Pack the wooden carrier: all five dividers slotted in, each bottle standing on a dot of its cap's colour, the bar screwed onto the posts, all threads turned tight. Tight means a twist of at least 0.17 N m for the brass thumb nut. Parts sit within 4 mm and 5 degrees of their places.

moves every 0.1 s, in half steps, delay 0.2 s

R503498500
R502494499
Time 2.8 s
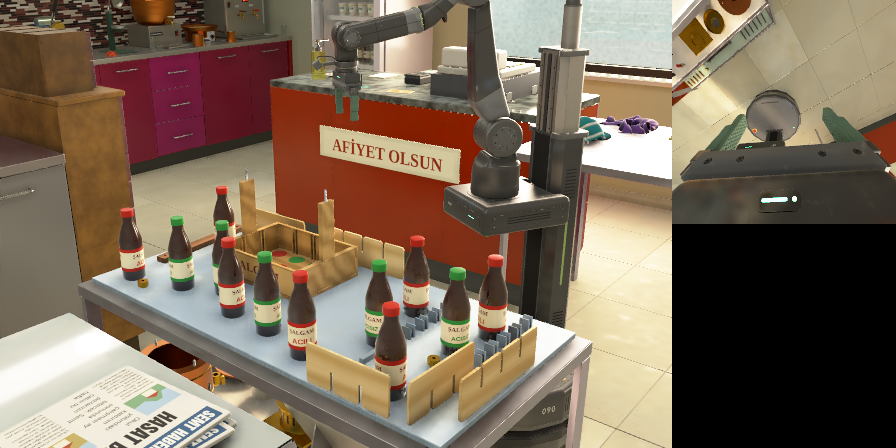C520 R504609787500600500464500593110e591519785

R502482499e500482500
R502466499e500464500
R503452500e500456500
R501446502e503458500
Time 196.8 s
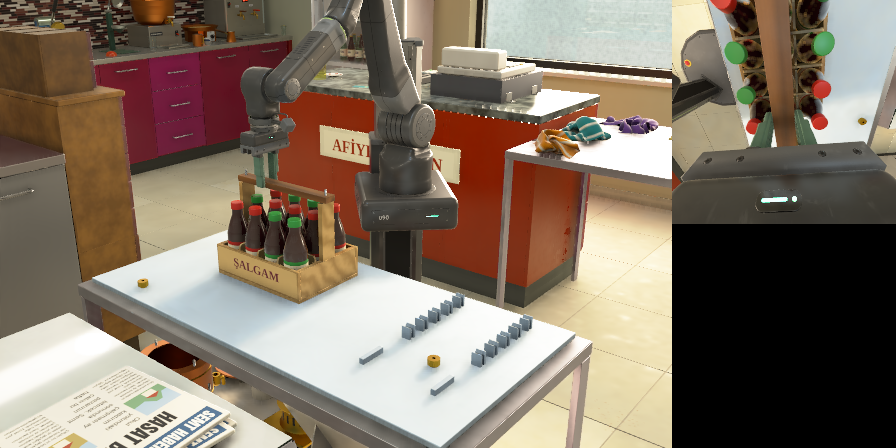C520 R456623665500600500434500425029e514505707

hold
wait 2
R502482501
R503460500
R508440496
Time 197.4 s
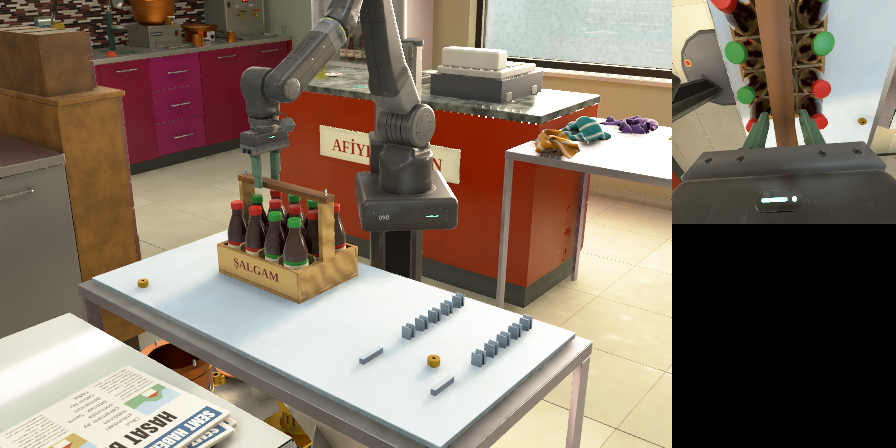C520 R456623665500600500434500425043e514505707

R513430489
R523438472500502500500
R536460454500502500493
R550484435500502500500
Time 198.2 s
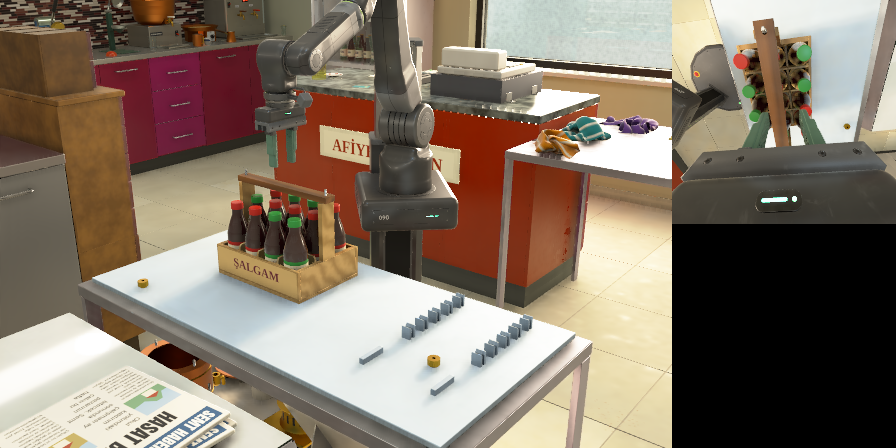C520 R469607648500600500432500427037e524503708

R563510417498504499500
R561514419498504499500
R563518420
R562528421500504500500
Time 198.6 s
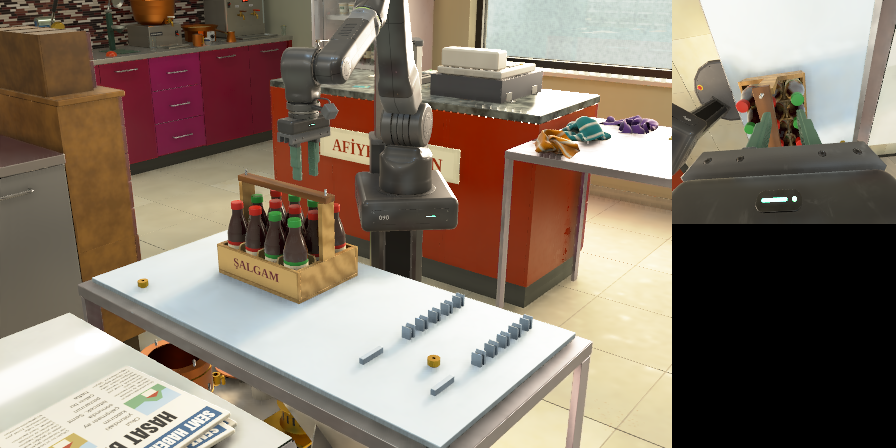C520 R482609629500600500430500428036e527506699

R560538425
R557544425498502499500
R556546427498504499500
R556548429
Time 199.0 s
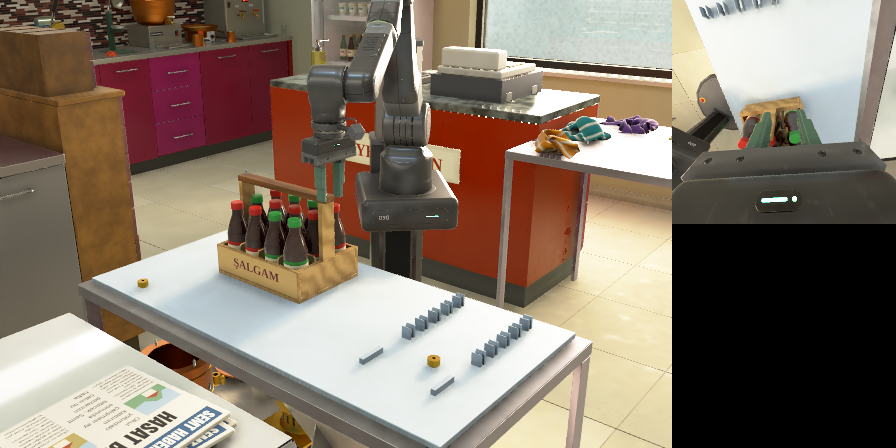C520 R496617612500600501428500430036e530511686

R556548429497502500500
R554548428497502500500
R554548428500504500500
R556548427500504500500
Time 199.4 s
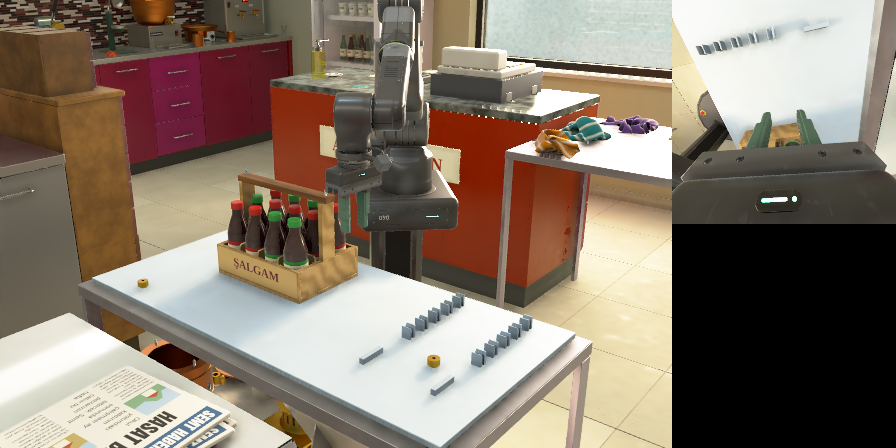C520 R508627595500600500427500432036e534520672

R556548427
R556548429498502499500
R556550429498504499500
R554548428
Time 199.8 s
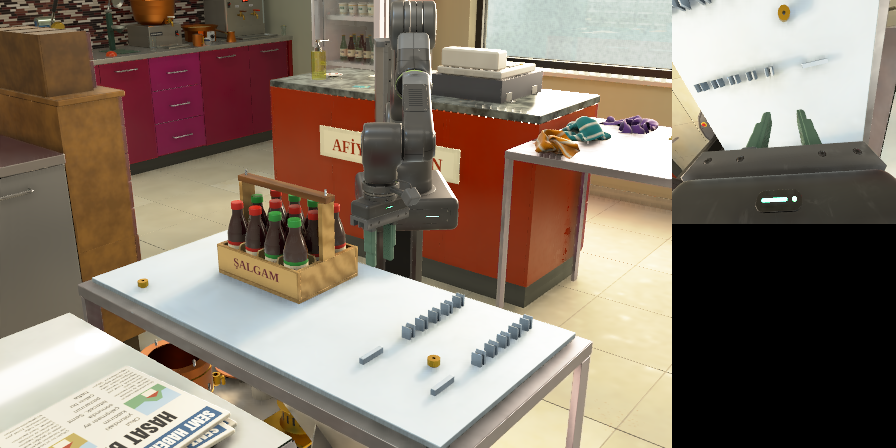C520 R520639579500600501425500434036e539533659

R554548428500504500500
R554550428
R553552430497502500500
R545560441497502500500
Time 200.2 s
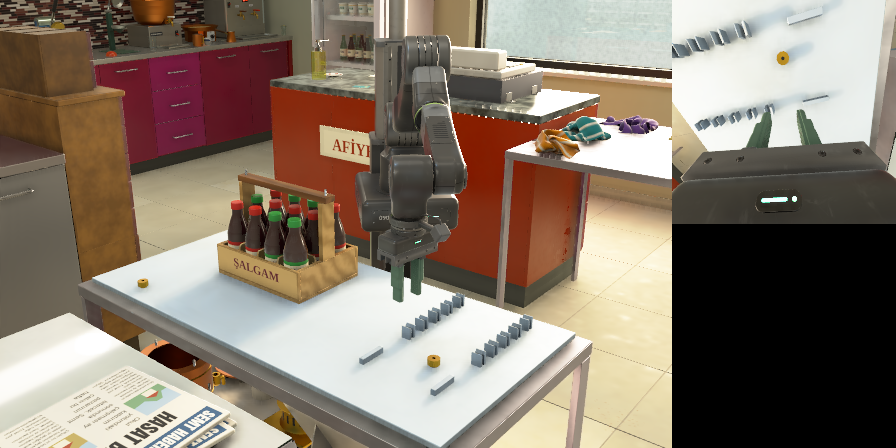C520 R532650562500600501423501436036e545549647

R536566454498502499500
R520558472
R509540487
R505518496
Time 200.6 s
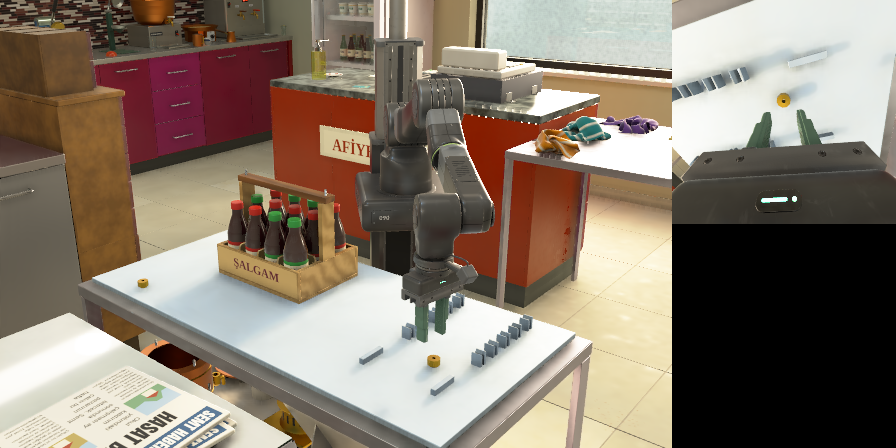C520 R541664550500600501422501437036e551571637

R502506501
hold
hold
hold
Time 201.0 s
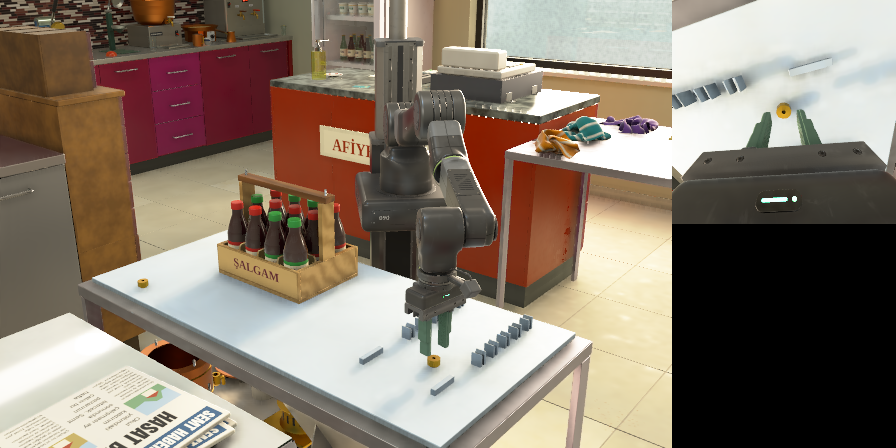C520 R542668549500600500422500437036e552576636

hold
hold
R499496504
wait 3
R499504502500496500500
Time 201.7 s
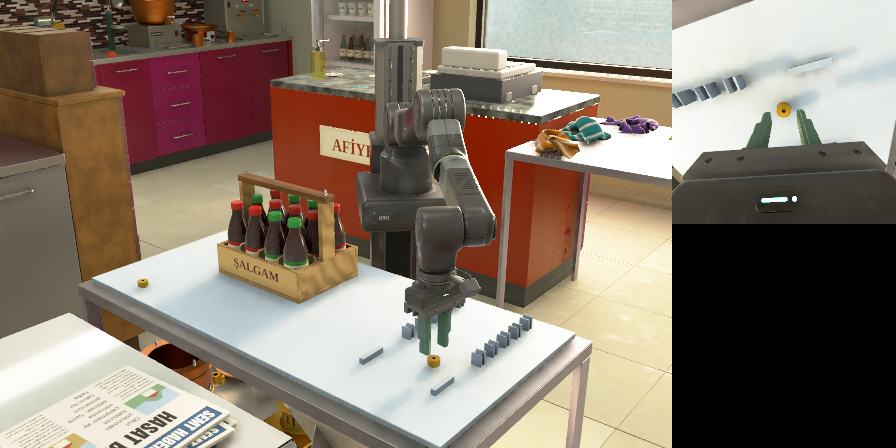C520 R542667549500600500422500437036e552576636

R499510502500492500500
R500520503499490502500
R502528501499488502500
R502528501
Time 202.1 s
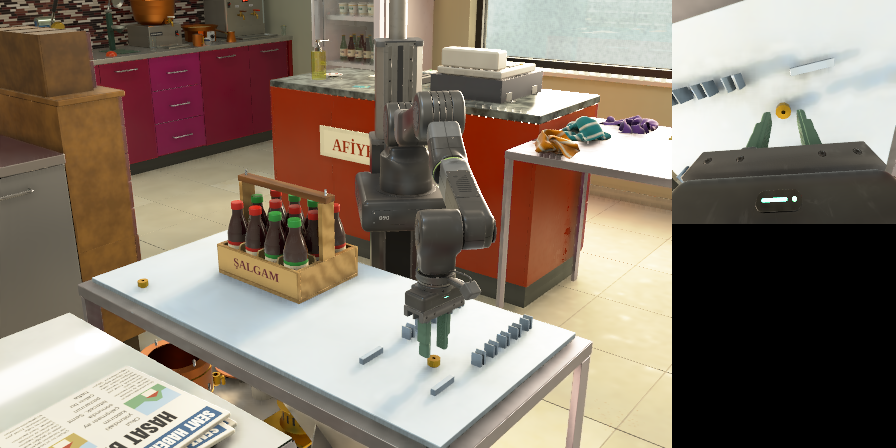C520 R542669549500600500425500434036e551577635

R499524502500496500500
R499512502
R500504503
hold
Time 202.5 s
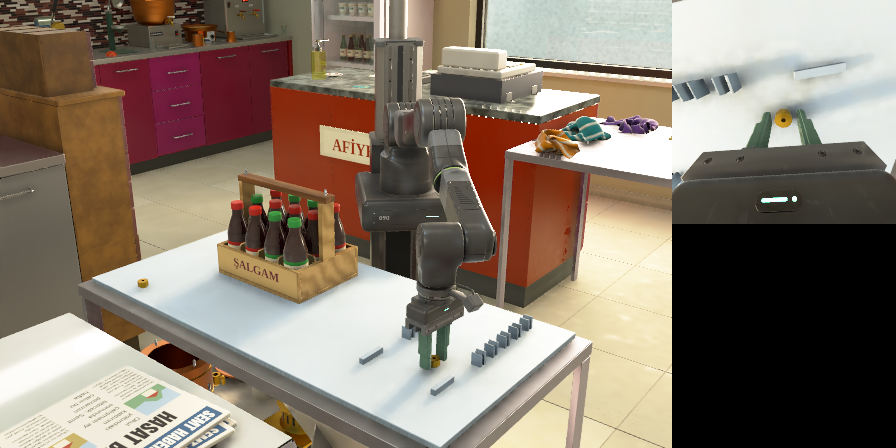C520 R542675549500600500429500430036e552580635

hold
R499498502500500500482
hold
hold
hold
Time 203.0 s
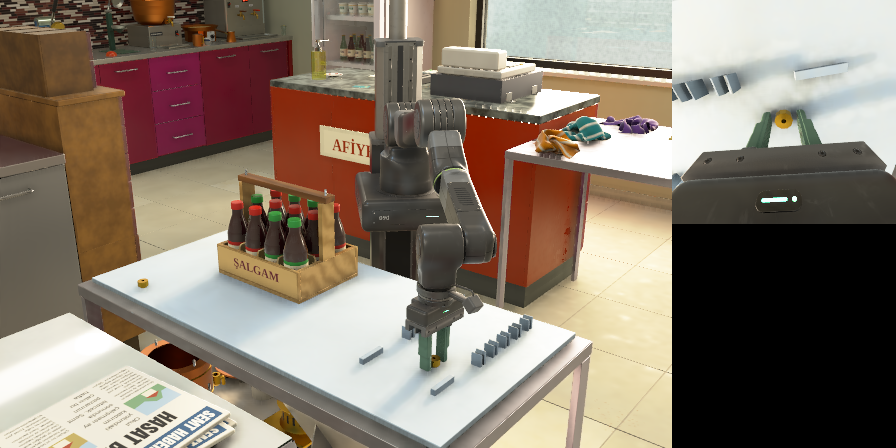C520 R542675549500600500429500430036e552581635

hold
hold
R502494501
R502480501500500500494
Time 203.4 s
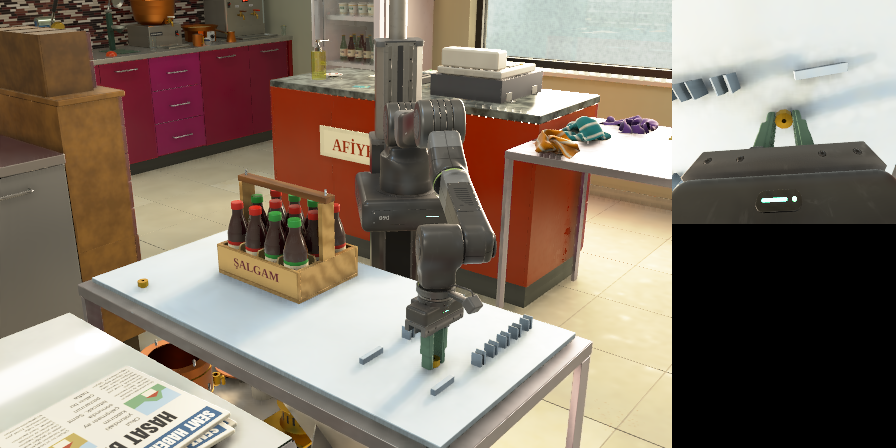C520 R542675549500600500429500430023e552581635

R500460503
R496434509500498500500
R490414517500492500500
R477412538500478500500
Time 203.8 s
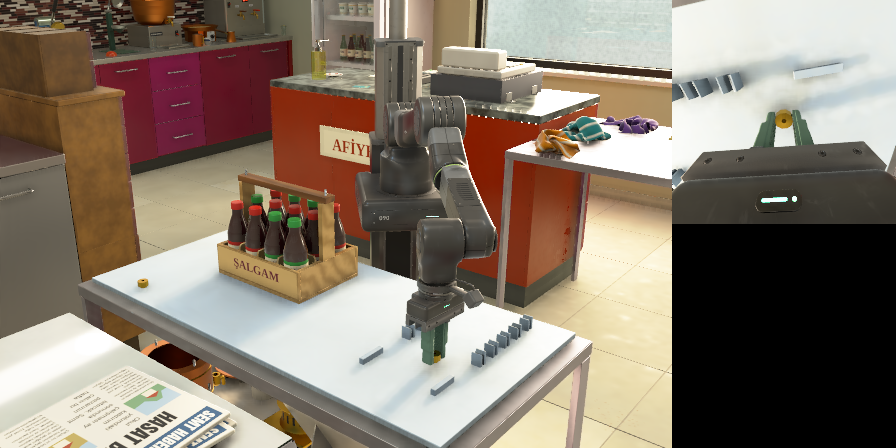C520 R542671549500600500429500430023e552578635

R468422558500464500500
R457432573500456500500
R452442579500452500500
R453446582502452501500
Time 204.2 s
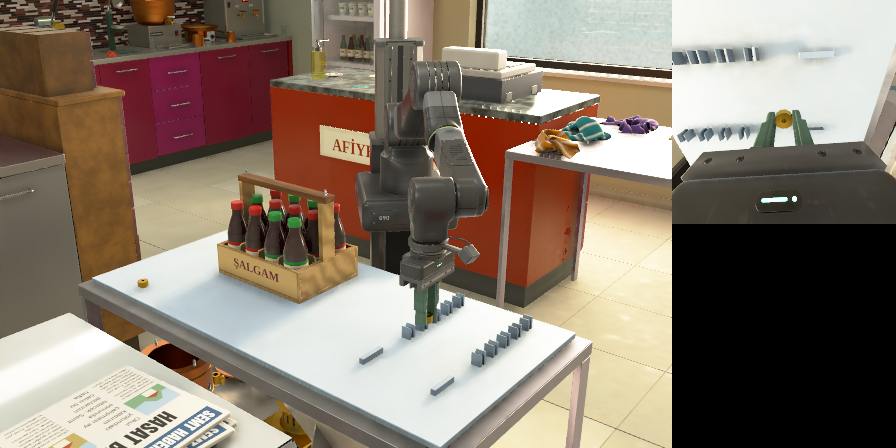C520 R537654557500600500441499420023e549559642

R453446582502452501500
R453446582500450500500
R450446582500450500500
R450446582502450501500
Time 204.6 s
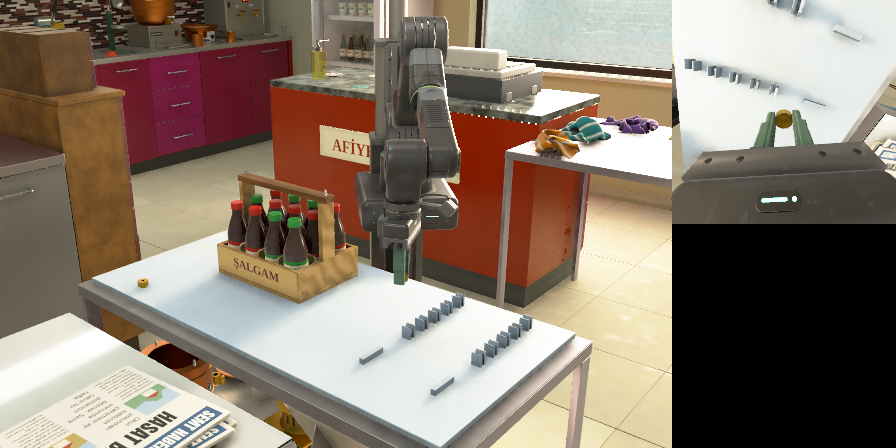C520 R527642574500600499473499404023e544538654

R453446582502450501500
R454446580502450501500
R453446582500450500500
R453446582501450498500
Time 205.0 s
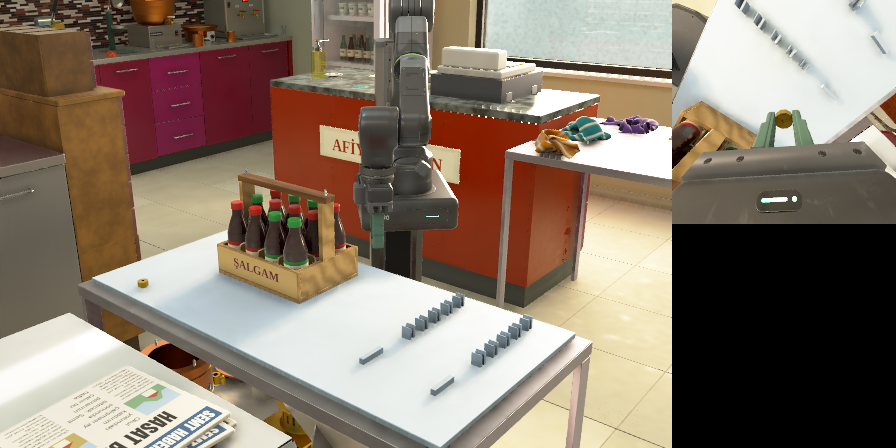C520 R516630592500600499512499401023e538523669

R453446582502450501500
R453446582502450501500
R453446582500450500500
R454448580500452500500
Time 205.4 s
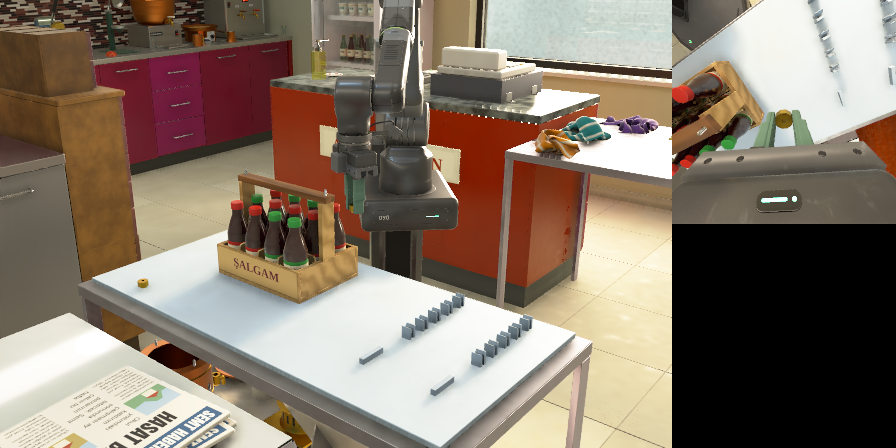C520 R506619610500600499548499412023e535512684

R458456575502454501500
R465482561502460501500
R473510547500470500500
R484528528500484500500
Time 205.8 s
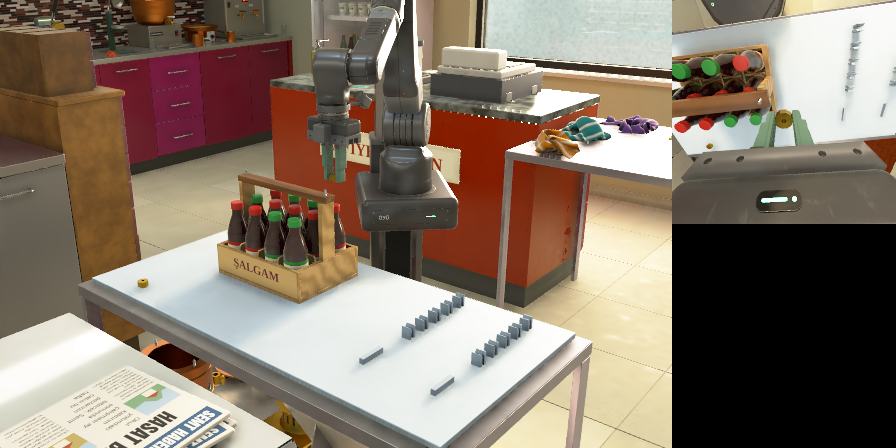C520 R495608627500600499576499435023e532504699

R493534513500492500500
R498524506
hold
hold
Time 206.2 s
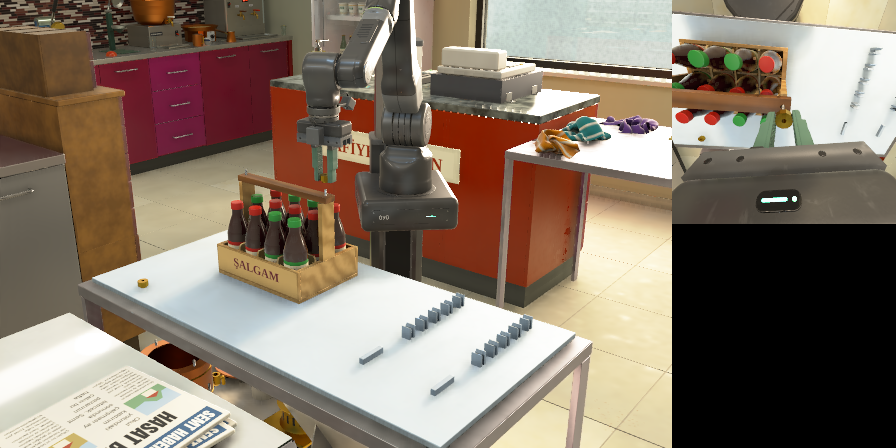C520 R491613634500600500585499448023e531504701

hold
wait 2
R503498500
hold
hold
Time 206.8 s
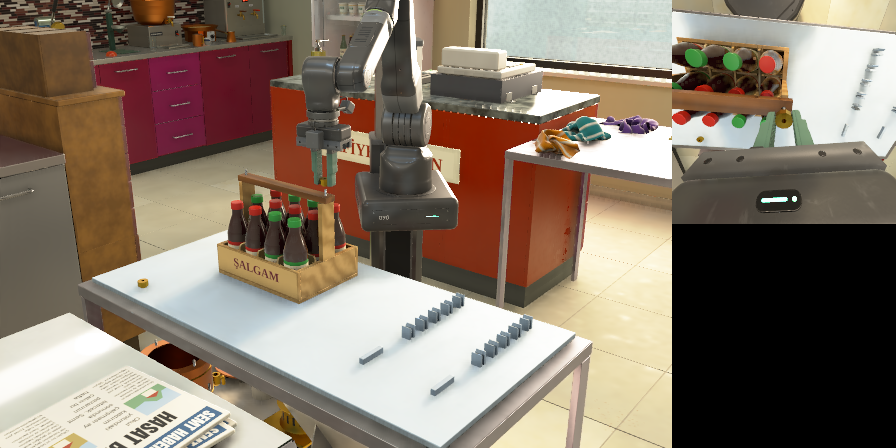C520 R491614634500600500585499448023e531504701

hold
R502504504
R501508506502500501500
R499508504
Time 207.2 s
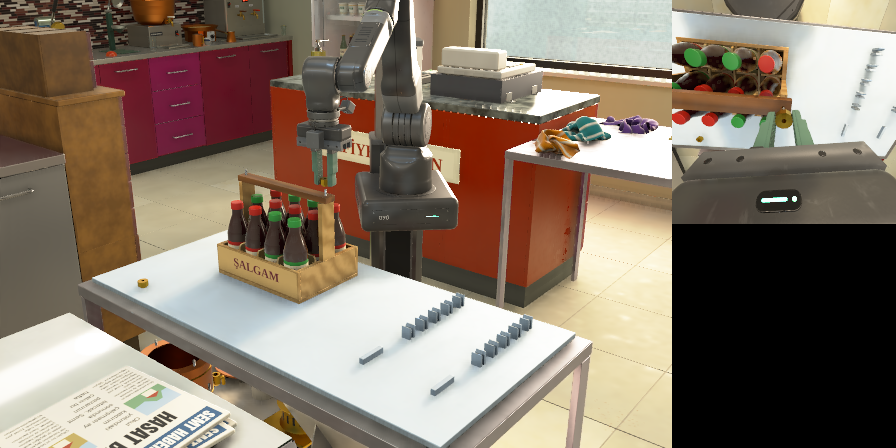C520 R491614634500600499585499448023e531504701

R500504503
hold
R502500501
hold
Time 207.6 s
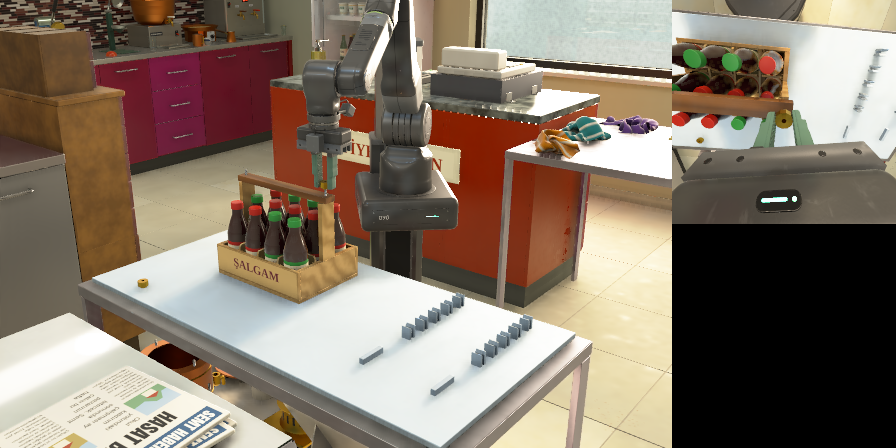C520 R491616634500600500585500448023e530505700

hold
R502498501499498502500
R502498501497498500500
R502502501
R500506503
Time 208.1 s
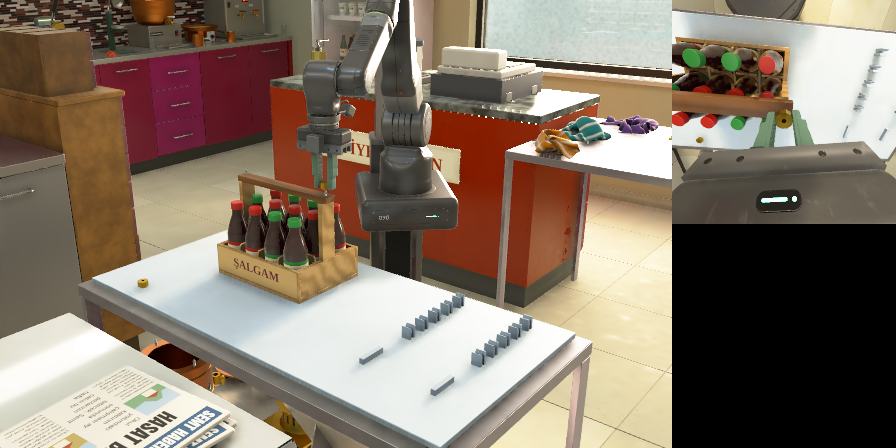C520 R491616634500600500586500448023e530505700

R500508503
R502510501
R502510501
R503506502
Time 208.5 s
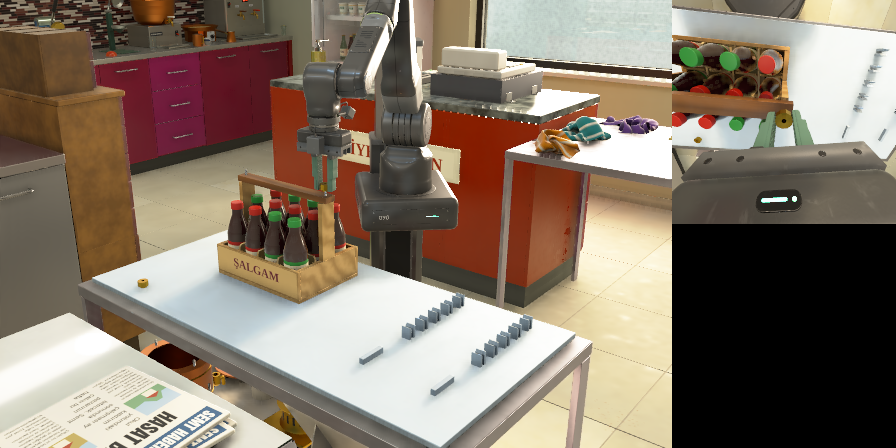C520 R491617634500600499586500449023e530505699

R502502501
hold
hold
R500502503499544502500
R500502503499586502500
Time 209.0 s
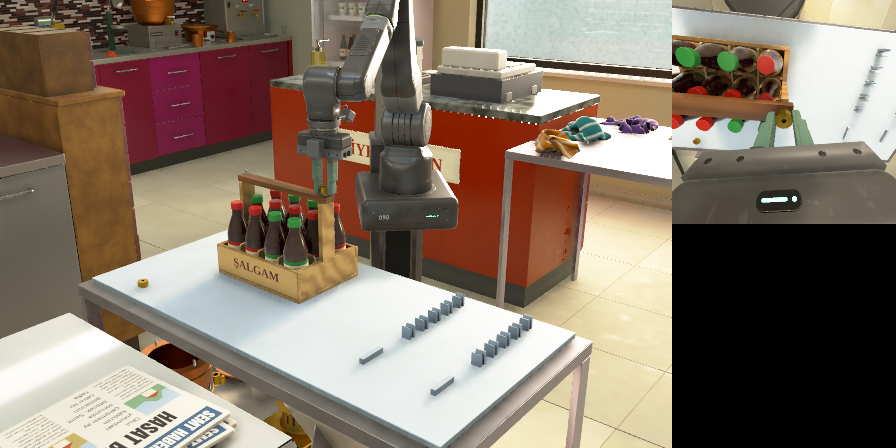C520 R491618634500600499586500449023e530505698

R500502503500602500500
R500502503500604500500
R500502503502604501500
R500502503502604501500
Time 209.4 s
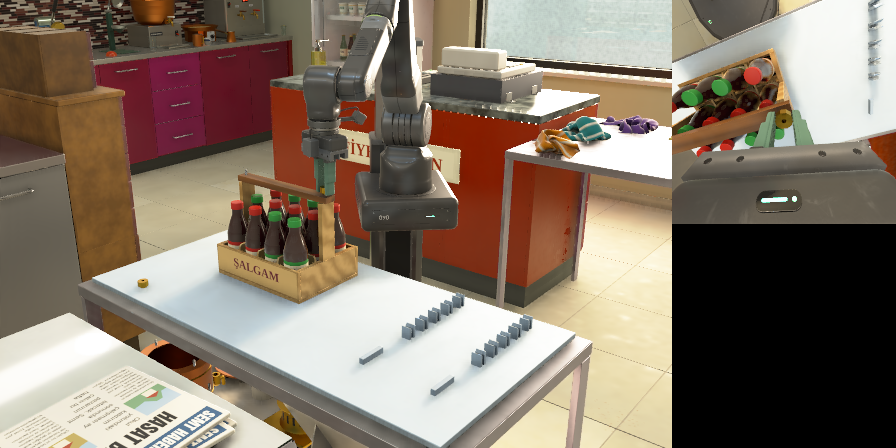C520 R491619634500600499550500413023e530505698

R502500504500604500500
R502500504500604500500
R502500504502604501500
R502500504500602500500
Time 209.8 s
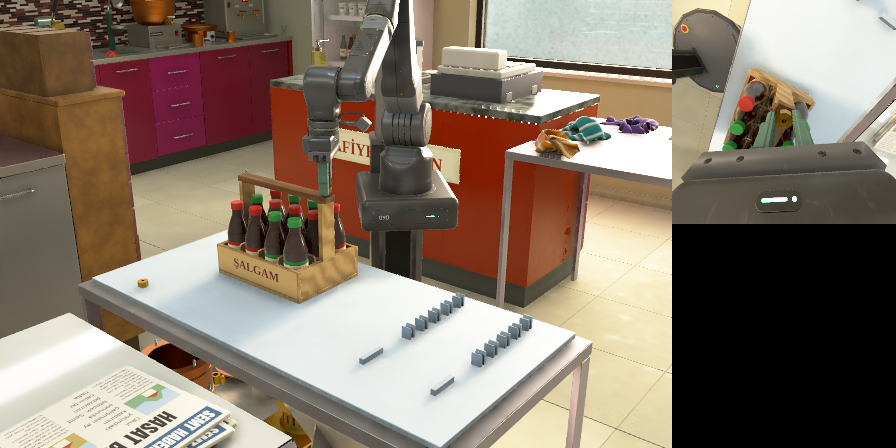C520 R491619634499600500474500403023e530505698

R502500504500602500500
R502500504501602498500
R502500504500604500500
R503500502500604500500
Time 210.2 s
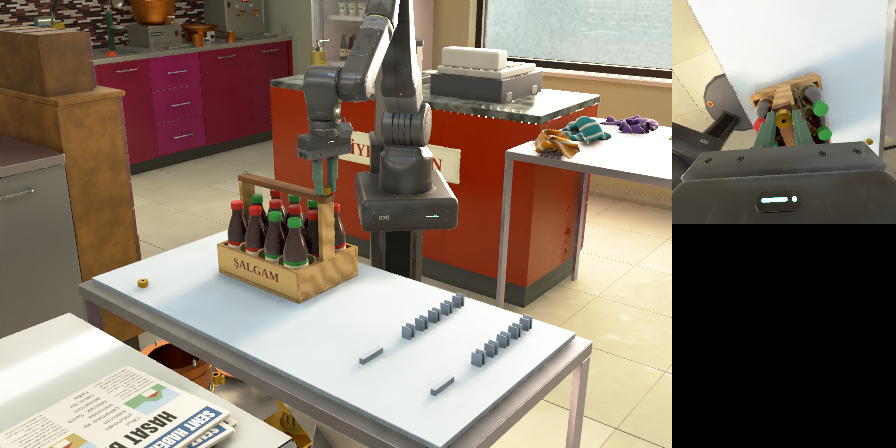C520 R491619634499600500414500450023e530505698

R503500502501602498500
R503500502500602500500
R503500502500602500500
R503500502500602500500
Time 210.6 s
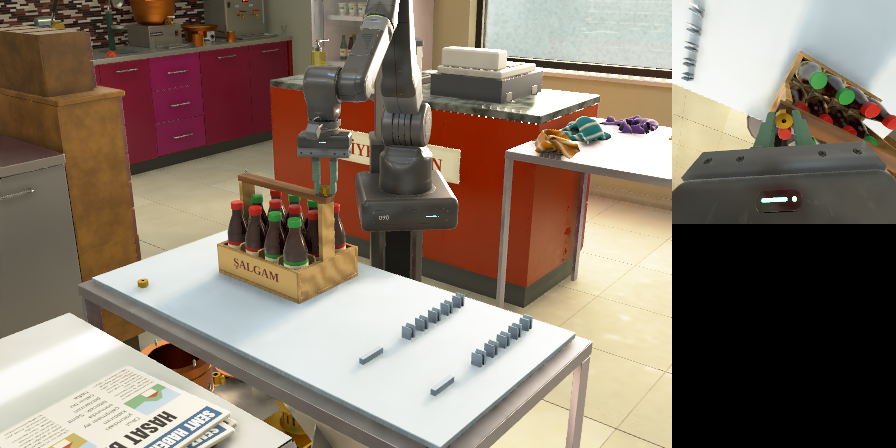C520 R491619634500600501403500525023e530505698

R503500502500604500500
R503500502498604499500
R503500502500602500500
R503500502500602500500
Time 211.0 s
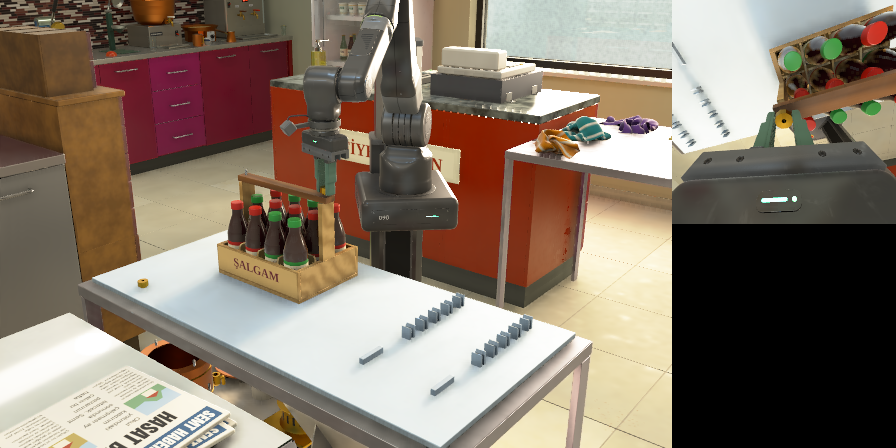C520 R491619634500600500449500586023e530505698

R502500501498602499500
R502500501500602500500
R502500501500604500500
R502500501500604500500
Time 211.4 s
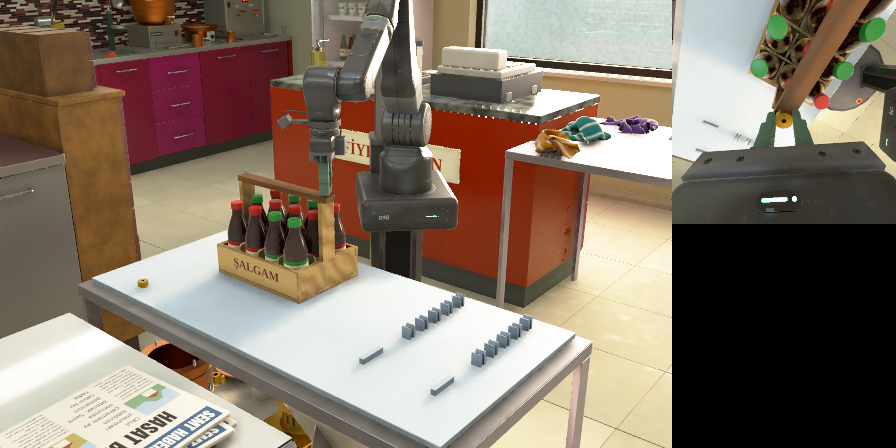C520 R491619634501600500524500597023e530505698

R502500501500602500500
R502500501500602500500
R502500501500602500500
R502500501500596500510
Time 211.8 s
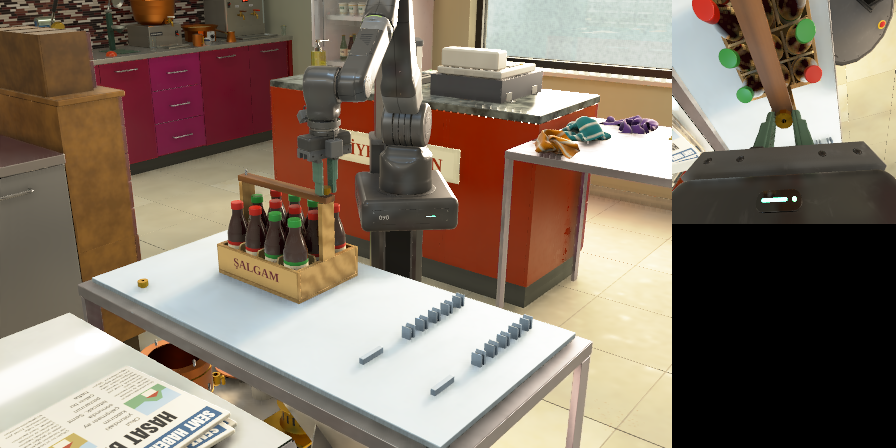C520 R491619634500600500585500552023e530505698

R502500501500564500500
R502500501500522500500
R502500501500464500500
R502500501500416500500
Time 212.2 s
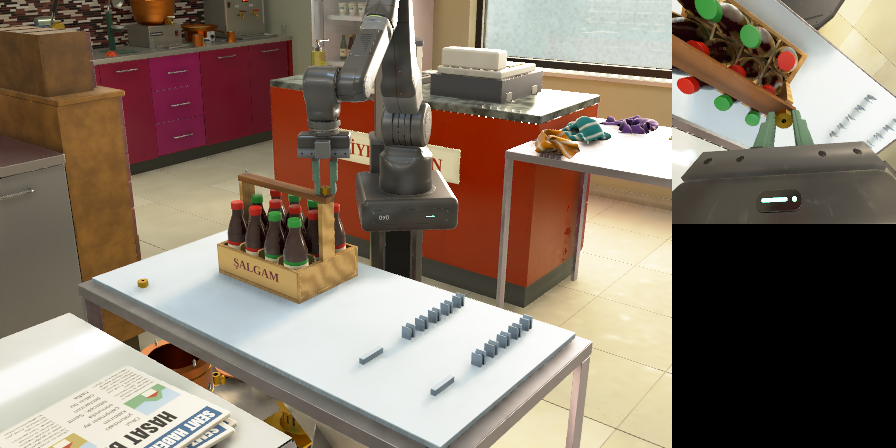C520 R491619634500600500599500490023e530505698

R500498503500398500500
R500498503500394500500
R502498501498394499500
R503498502498394499500
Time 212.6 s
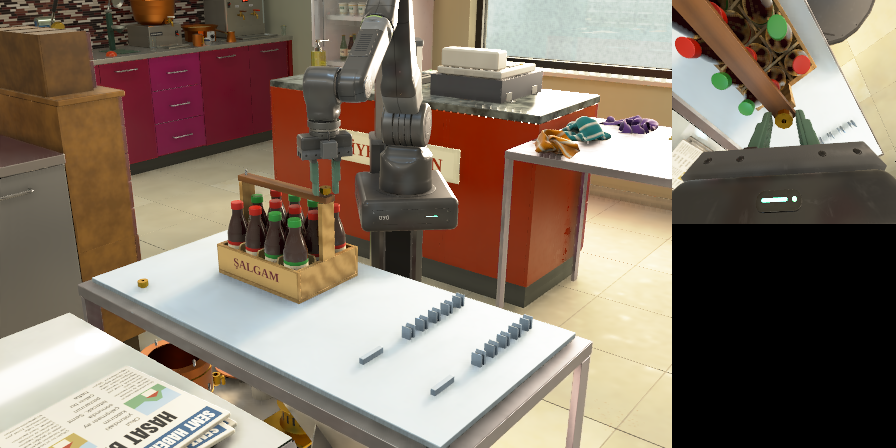C520 R491619634500600500593500538033e530505698

R500498503499392502500
R500498503499392502500
R502498501500394500500
R500498503500394500500
